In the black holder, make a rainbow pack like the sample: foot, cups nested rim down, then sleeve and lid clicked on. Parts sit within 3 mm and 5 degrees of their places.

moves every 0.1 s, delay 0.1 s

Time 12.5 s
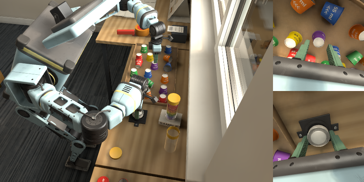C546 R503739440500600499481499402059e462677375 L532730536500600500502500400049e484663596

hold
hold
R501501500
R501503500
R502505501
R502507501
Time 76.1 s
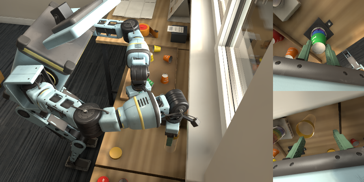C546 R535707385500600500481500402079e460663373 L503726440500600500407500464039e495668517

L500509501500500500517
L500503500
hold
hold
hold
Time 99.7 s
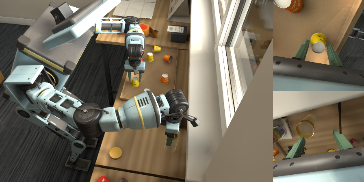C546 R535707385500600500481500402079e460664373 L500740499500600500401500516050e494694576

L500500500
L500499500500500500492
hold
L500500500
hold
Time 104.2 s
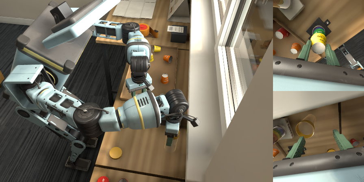C546 R535707385500600500481500402079e460664373 L503712440500600500407500464039e495669516

L500518500
L500523500
L499524500
L500521500
L500514500e501504500
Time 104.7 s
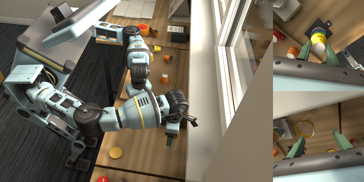C546 R535707385500600500481500402079e460664373 L503723440500600500407500464039e495676516

L500508500500500500517
L500503500
hold
hold
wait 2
L500492500
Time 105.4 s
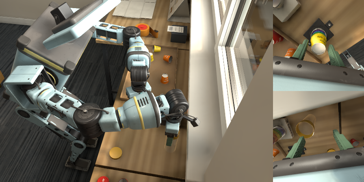C546 R535707385500600500481500402079e460664373 L503726440500600500407500464056e495676517

L500484502
L502478510500504500500
L504477521500508500500
L507486538500514500500
L509497552500520500500e513501550
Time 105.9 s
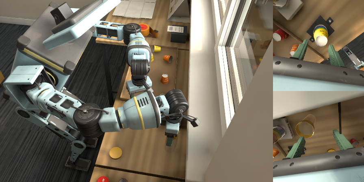C546 R535707385500600500481500402079e460664373 L504716446500600499404500472056e498672525

L511505561500523501500e511505558
L511508564501524501493e506505563
L511509564501525501500
L511509564500525500500
L512508565500525500500
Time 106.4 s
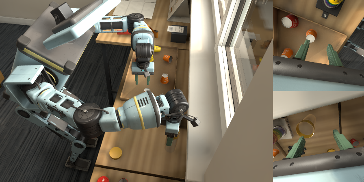C546 R535707385500600500481500402079e460664373 L510719479500600500401500515049e501676558

L511508565501525500500
L511508564501525500500e482504557
L511509564501525501500e478503555
L512509564500525501500e475503551
L512508564500524500500
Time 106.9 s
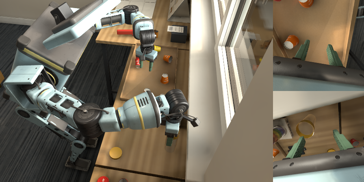C546 R535707385500600500481500402079e460664373 L516723510500600500416500554049e493678583

L511508564500524500500
L511508563501525500500
L511508561501524500500
L510507557500522500500e471498529
L508506543500517500500
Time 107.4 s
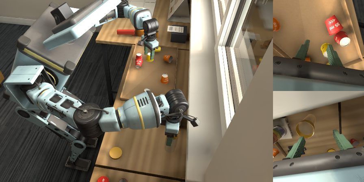C546 R535707385500600500481500402079e460664373 L523728547500600500451500587049e474680609

L505503528500512500500
L502502513
L501501504501502500500
hold
hold
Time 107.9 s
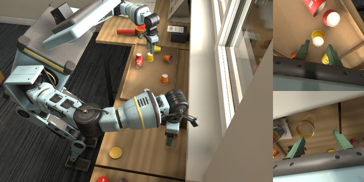C546 R535707385500600500481500402079e460664373 L525730557500600500464500593049e471680612

L500504500
L500510500
L500517499
L501521499
L501520500
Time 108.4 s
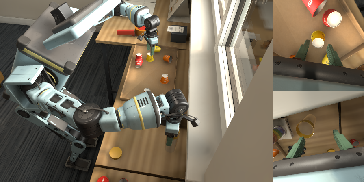C546 R535707385500600500481500402079e460664373 L525735557500600500464500593049e471682612

L501514500
L500507500
hold
hold
L500500500500500500493
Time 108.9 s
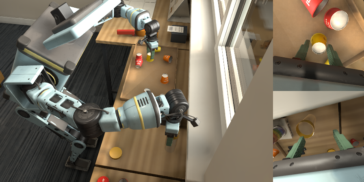C546 R535707385500600500481500402079e460664373 L525740557500600500464500593049e471684612

hold
hold
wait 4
L500500500500500500497
hold
hold
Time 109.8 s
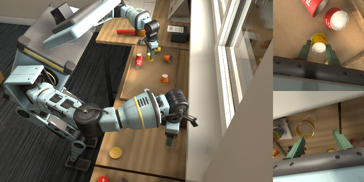C546 R535707385500600500481500402079e460664373 L525740557500600500464500593040e471684612

hold
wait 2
L500492500
L500483499
L499475491499501500500
L496472481499503500500
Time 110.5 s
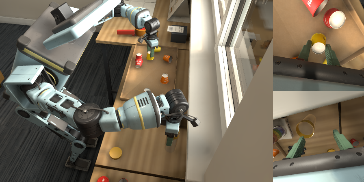C546 R535707385500600500481500402079e460664373 L525734556500600500464500593039e472682611

L494475466500506500500e518490484
L492480452500508500500
L490485443500510500500
L489488440500510500500
L489488439500510500500e530494461
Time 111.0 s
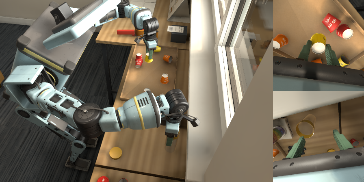C546 R535707385500600500481500402079e460664373 L520723531500600500479500598039e484679598

L489488440500510500500e528493458
L489488440500511500500e526494454
L490488439500511500500e523492451
L490488439499510500500
L489488439499510500500
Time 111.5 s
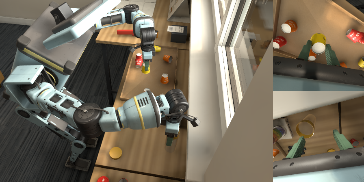C546 R535707385500600500481500402079e460664373 L515717501500600500496500600039e495676578

L489489440500510500500
L489488440500510500500e508488443
L489488439499510500500
L489488440499511500500
L490488440499511499500
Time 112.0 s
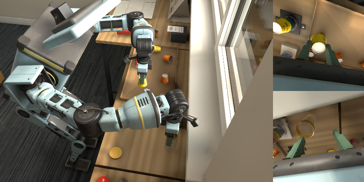C546 R535707385500600500481500402079e460664373 L509711469499600500515500599039e501671548

L490489441500510499500
L490494448500509500500
L492500457499507500500e487494460
L496506473499504499500e491497476
L498508487499502499500e496502489
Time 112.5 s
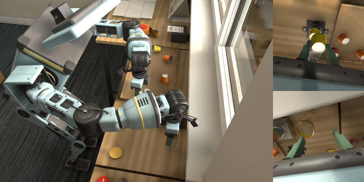C546 R535707384500600500481500402079e460664373 L503708441500600500531500595039e495667517

L500507496
hold
hold
hold
L500505500
L500511500
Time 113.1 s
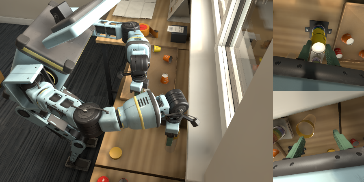C546 R535707385500600500481500402079e460664373 L503710440500600499532500595039e495668516

L500519500
L500524500
L500525500
L499521500
L500514501
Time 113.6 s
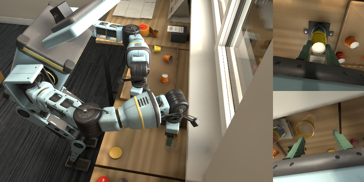C546 R535707385500600500481500402079e460664373 L503721440500600499532500595039e495675516

L500508500500500500517
L500503500
hold
hold
hold
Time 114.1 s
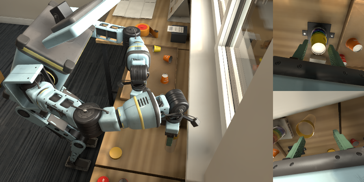C546 R535707385500600500481500402079e460664373 L503724440500600499532500595056e495676517

hold
L500493500
L500484500
L501473502
L502467507e501480505
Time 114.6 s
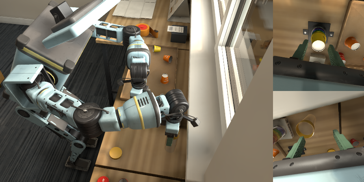C546 R535707385500600500481500402079e460664373 L503720440500600499532500595056e495675517

L505473520500498501500e505482518
L508484534500497502500e510494532
L512497547500496502500e513504544
L513507555500495502500e512510553
L514508558500495502500e508509556
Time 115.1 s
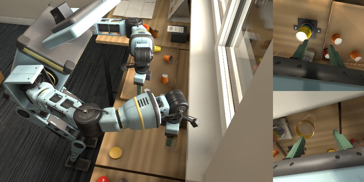C546 R535708385500600500481500402079e460664373 L508712459498600499526501596056e500671535

L514509559500495503497e503509558
L514511560501495503500e499510556
L514510559501495503500e495508555
L514511558501495503500e492508552
L515509558500495502500
